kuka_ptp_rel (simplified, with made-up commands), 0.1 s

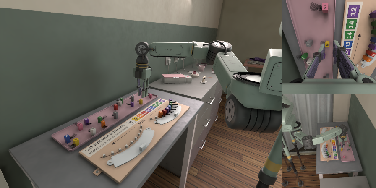R joints 65 110 -88 96 -70 90 120, 726 -134 64, 0 -1 -100, -100 -1 0, 24. Torso joints 556. Base. Camera 243 509 391, 56 -74 -38, -79 -61 1

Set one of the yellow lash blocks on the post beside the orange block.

PTP_REL {A1 -0.18, A2 -0.04, A3 -0.33, A4 -0.25, A5 0.01, A6 -0.18, A7 1.10}
